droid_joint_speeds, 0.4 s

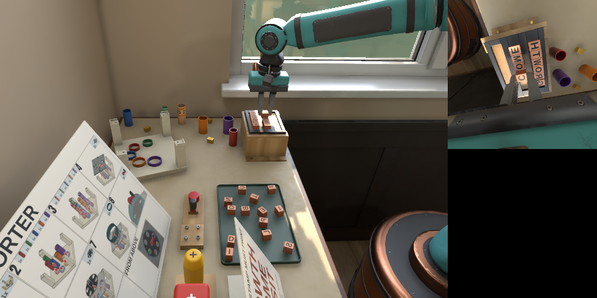R joints 25 9 98 0 73 66, 674 -284 119, 0 0 -100, 100 -1 0, 19. Camera 871 588 572, -7 -82 -56, -100 6 3

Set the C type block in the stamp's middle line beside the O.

[0.01, 0.01, 0.03, 0.01, -0.03, 0.00, 1.00]
